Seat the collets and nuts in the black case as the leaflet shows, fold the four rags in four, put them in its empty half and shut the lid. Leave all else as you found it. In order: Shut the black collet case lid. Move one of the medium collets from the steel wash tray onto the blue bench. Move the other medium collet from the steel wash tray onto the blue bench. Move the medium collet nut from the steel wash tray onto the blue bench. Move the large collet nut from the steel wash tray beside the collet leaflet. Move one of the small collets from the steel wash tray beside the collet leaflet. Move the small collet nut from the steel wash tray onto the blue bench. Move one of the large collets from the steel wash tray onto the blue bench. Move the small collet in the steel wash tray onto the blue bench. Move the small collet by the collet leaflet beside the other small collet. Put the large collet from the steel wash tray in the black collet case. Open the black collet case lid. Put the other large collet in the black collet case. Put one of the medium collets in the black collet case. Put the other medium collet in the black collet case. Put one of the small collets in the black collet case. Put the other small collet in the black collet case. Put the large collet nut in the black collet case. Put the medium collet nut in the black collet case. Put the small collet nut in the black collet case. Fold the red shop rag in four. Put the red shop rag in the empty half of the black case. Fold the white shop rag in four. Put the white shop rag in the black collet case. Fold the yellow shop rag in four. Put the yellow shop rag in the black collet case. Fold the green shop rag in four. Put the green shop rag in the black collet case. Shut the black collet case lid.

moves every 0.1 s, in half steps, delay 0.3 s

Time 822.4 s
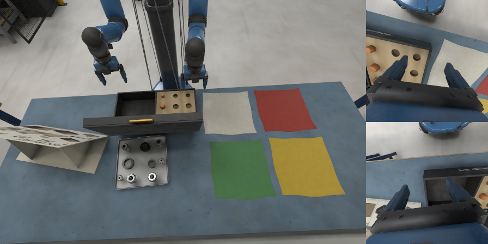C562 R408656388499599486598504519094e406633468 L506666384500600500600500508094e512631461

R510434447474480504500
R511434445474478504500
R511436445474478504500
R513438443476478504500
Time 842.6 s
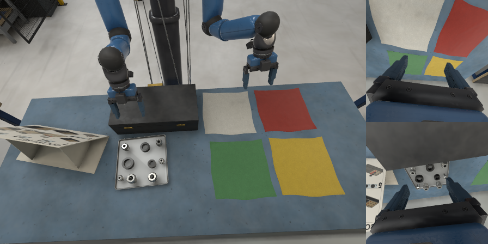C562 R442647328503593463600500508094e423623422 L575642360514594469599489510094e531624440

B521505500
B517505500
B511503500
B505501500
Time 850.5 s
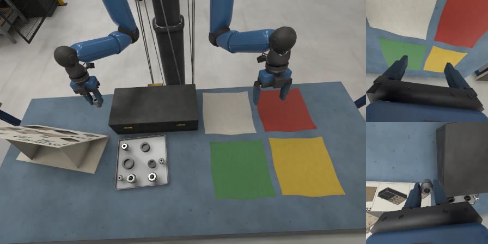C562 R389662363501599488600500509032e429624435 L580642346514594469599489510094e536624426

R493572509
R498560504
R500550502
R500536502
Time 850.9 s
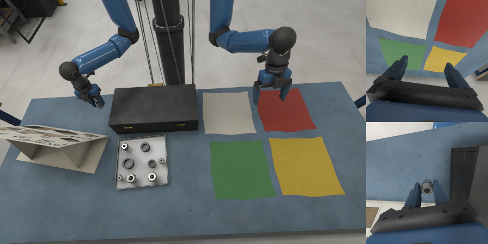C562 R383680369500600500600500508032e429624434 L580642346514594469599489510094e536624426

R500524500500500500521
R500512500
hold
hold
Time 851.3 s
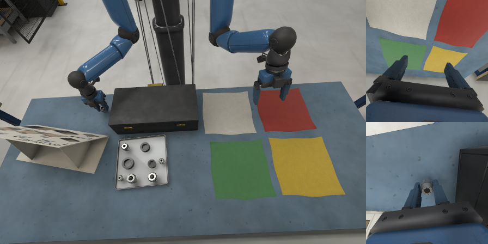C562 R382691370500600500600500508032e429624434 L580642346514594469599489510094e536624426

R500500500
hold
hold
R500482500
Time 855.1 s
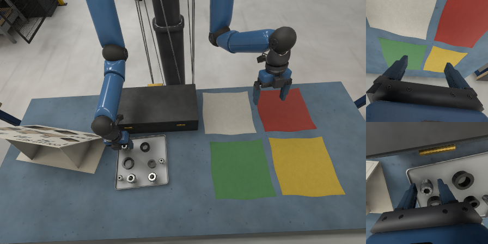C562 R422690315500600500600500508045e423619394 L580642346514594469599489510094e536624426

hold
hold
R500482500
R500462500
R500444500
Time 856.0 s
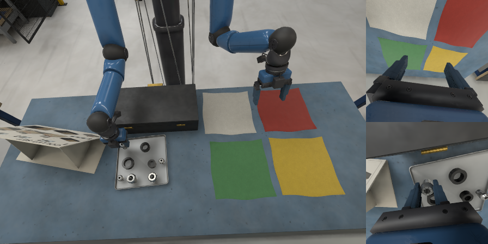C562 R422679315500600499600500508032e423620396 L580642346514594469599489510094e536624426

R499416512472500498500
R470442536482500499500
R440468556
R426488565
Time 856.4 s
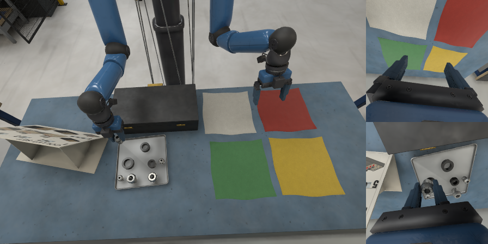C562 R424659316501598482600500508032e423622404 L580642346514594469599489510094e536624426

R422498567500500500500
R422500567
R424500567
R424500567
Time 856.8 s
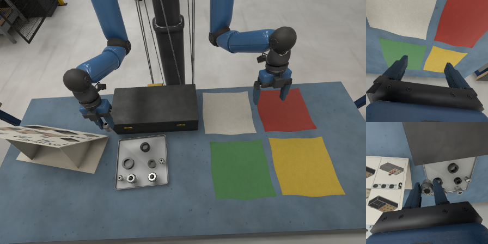C562 R409655330502598479600500509032e421624416 L580642346514594469599489510094e536624426

R422500567
R422504567
R422510567502500502500
R422522563508500501500
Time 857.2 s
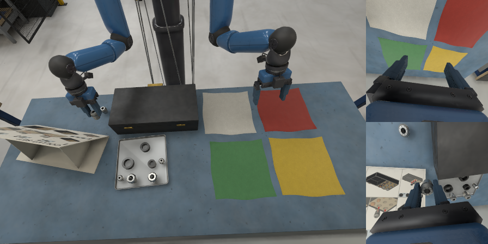C562 R392654345502598479600500509032e423625425 L580642346514594469599489510094e536624426

R424536561516500503500
R428550555522500503500
R433562547524500502500
R448574536520500503500
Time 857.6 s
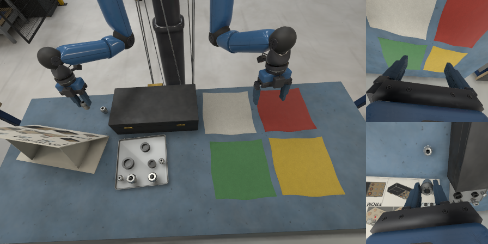C562 R375659359501599484600500509032e424625427 L580642346514594469599489510094e536624426

R466578524514500503500
R481574513
R492566507
R498556502
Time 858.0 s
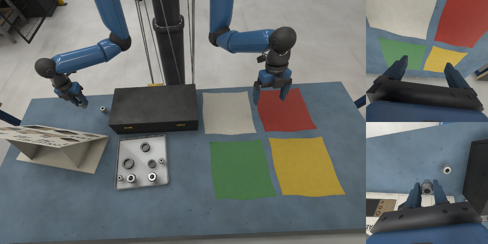C562 R364675367501600499600499509032e421625423 L580642346514594469599489510094e536624426

R500544500
R500532500
R500524500500500500521
R500512500
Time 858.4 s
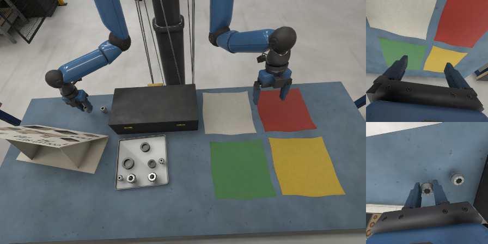C562 R363688368500600500600500509032e420625423 L580642346514594469599489510094e536624426

hold
hold
hold
hold
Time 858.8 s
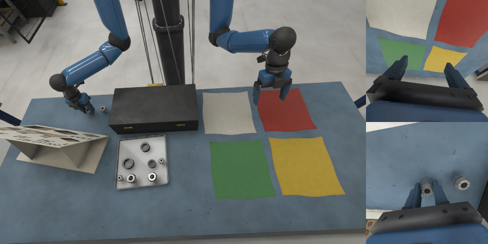C562 R362691368500600500600500509039e420625423 L580642346514594469599489510094e536624426

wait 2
R500482500
R500462500
R502446500
R506434498498500500504
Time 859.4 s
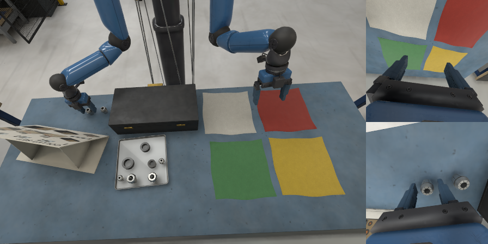C562 R363691368500600500600500509053e420625423 L580642346514594469599489510094e536624426

R521426485492500501500
R538422471486502499510
R555430460480502497500
R571442451478500497500
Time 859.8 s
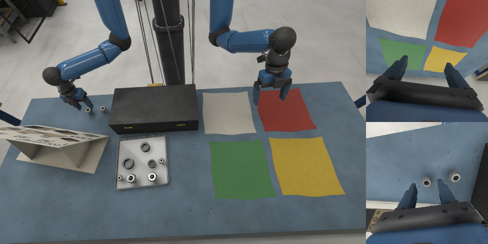C562 R364677367500600498600501509053e422625424 L580642346514594469599489510094e536624426

R579458447482500497500
R582472442488500497500
R584484440494500498500
R584494440
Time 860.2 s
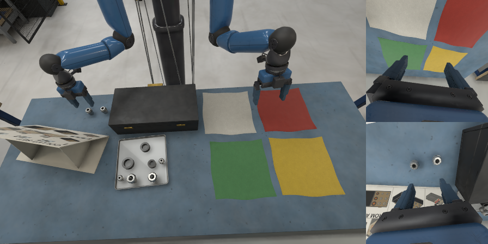C562 R377663358500599484600501508063e425625429 L580642346514594469599488510094e536624426

R584500440
R586502442498500498500
R588502442
R588500442
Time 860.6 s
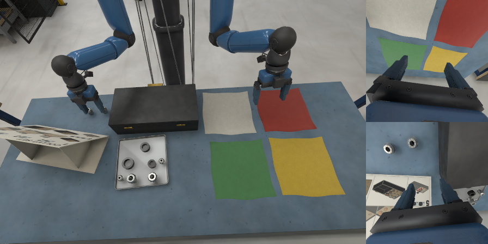C562 R396660345500598480600501508063e424625427 L580642346514594469599488510094e536624426

R586500442
R586500440
R586500440
R584502442
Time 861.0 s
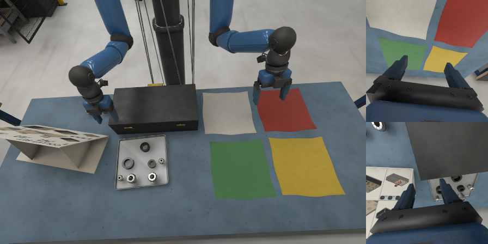C562 R415660332501598480600501508063e423624420 L580642346514594469599488510094e536624426

R581514448504500500500
R569528459510500499500
R549542477520498501500
R530554492528500502500
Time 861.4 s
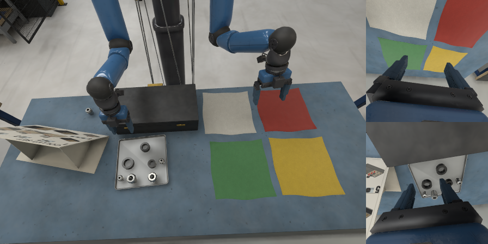C562 R435662319500598481600501507063e425623407 L580642346514594469599488510094e536624426

R518562499532500502500
R512566503532500500500
R508566503520500501500
R504564502
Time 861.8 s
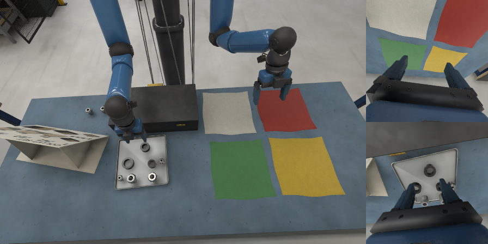C562 R443673315499600501600501508063e429618393 L580642346514594469599489510094e536624426

R502556502500500500500
R500546502
R500536502
R500526500
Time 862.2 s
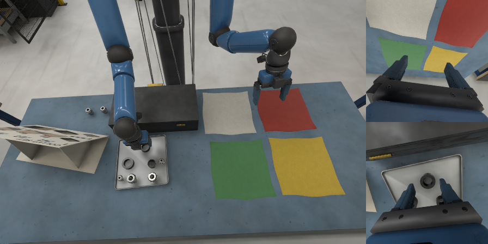C562 R445686316498599511600501508063e431616387 L580642346514594469599489510094e536624426

R500512498
hold
hold
R500498502500500500460
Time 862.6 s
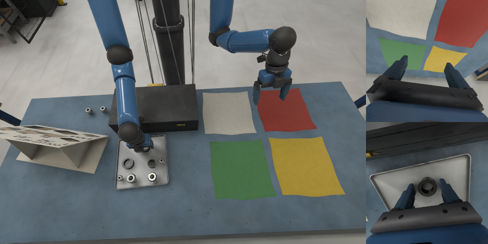C562 R445694316499599511600501508063e431615386 L580642346514594469599489510094e536624426

R500500502500500500460
R500500500500500500460
hold
R500498500500500500460
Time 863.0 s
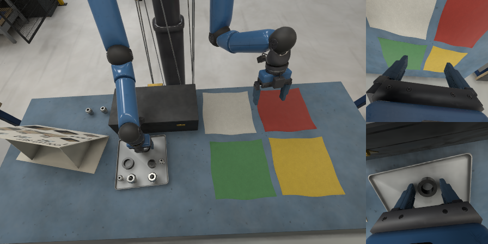C562 R445694316499599510600501508055e431615386 L580642346514594469599489510094e536624426

R500498500500500500490
R500498500500500500490
R500498500500500500490
hold
hold
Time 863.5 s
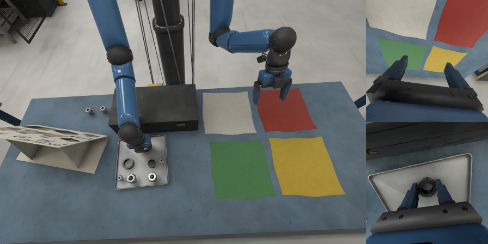C562 R445694316499599510600501508045e431615386 L580642346514594469599489510094e536624426

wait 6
R500480500
R498460500
R498442502
R498428502498500500500
R496418496488500499500
R491412493478500497500
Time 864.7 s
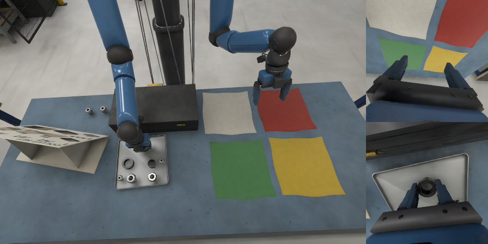C562 R445688316499599510600500508045e430616388 L580642346514594469599489510094e536624426

R486412495472500498500
R478416497470500498500
R460430507474498498500
R441448520480498497500
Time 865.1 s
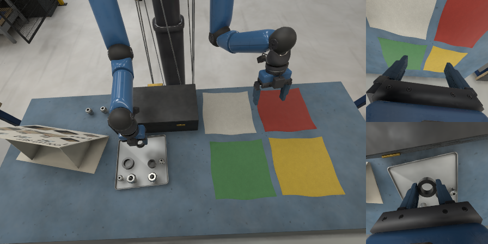C562 R443669315500600498600500508045e428619396 L580642346514594469599489510094e536624426

R424470533490500499500
R413488542
R407498544
R405500547
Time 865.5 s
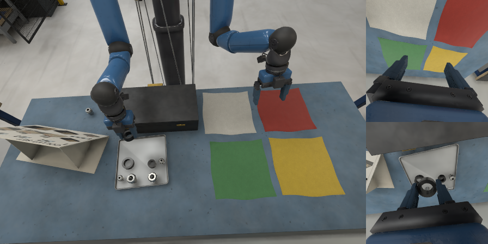C562 R433655318502598480600500509045e424623407 L580642346514594469599489510094e536624426

R407500546
R407500546
R407500548
R407500548
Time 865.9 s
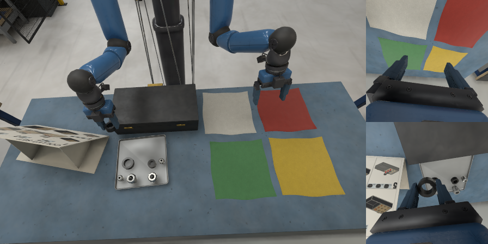C562 R412654328502598479600499509045e421624415 L580642346514594469599489510094e536624426

R407500546
R405500547
R405500547
R407502546
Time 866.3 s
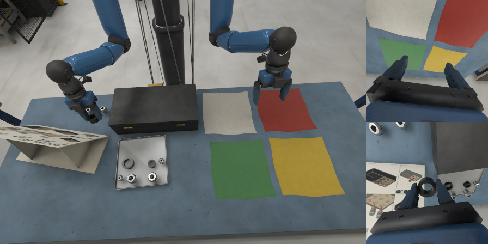C562 R391654338502598479600499509045e420624419 L580642346514594469599489510094e536624426

R407508546
R409514546502500502500
R415528548514500501500
R421544547526500502500
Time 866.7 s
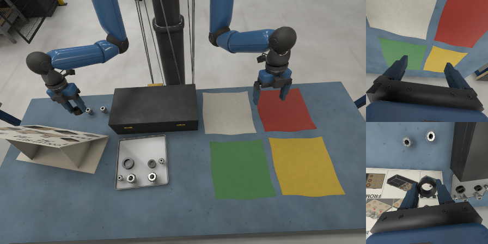C562 R368655350502598479600500509045e417624419 L580642346514594469599489510094e536624426

R431558545532500504500
R439568542534500506500
R452574533528500504500
R468578524518500503500
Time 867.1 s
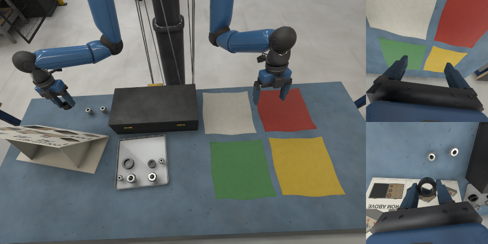C562 R352663360502600492600499509045e409623414 L580642346514594469599489510094e536624426

R483576515510500501500
R492568507
R498558502500500502500
R500548500
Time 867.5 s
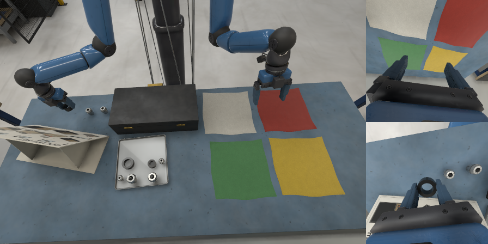C562 R343682366500599511600499508045e405622411 L580642346514594469599489510094e536624426

R502534498
R500522498500500500520
R500512500
hold
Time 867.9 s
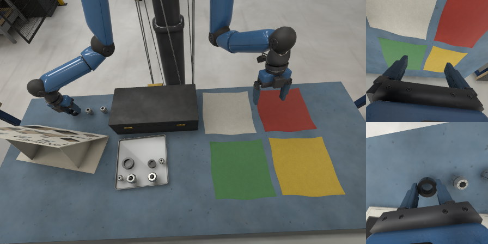C562 R343692367499599511600500508045e404621410 L580642346514594469599489510094e536624426

hold
hold
hold
hold
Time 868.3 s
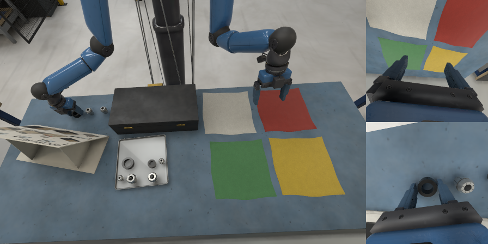C562 R343694367499599511600500508065e404621410 L580642346514594469599489510094e536624426

hold
R500482500
R500462500
R502446500
R506436498498500500500
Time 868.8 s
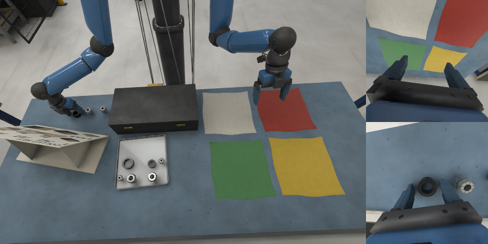C562 R343693367499599511600500508065e404621410 L580642346514594469599489510094e536624426

R515428491492500499500
R529424480484500499505
R542428467476500498500
R555438460470500496508
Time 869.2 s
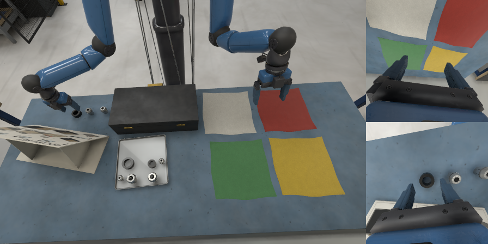C562 R344679365499600508600500508065e406622412 L580642346514594469599488510094e536624426

R563448454470500496500
R567456449472500496500
R574470445482500497500
R580484442
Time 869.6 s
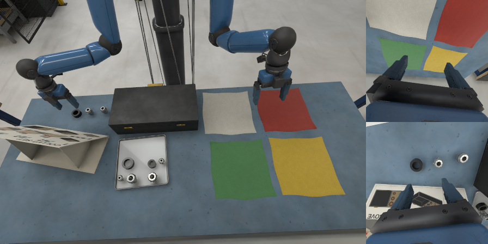C562 R355664357500599487600501508073e413624417 L580642346514594469599488510094e536624426

R582492440
R582498440
R582500440
R582500440
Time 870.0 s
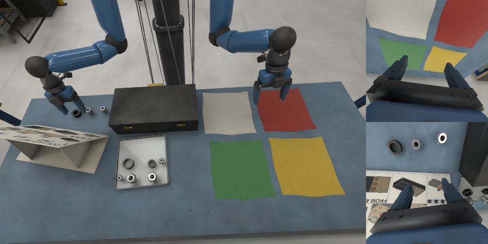C562 R373660345501598479600501508073e418624418 L580642346514594469599488510094e536624426

R582500440
R582500440
R584502440
R584500438
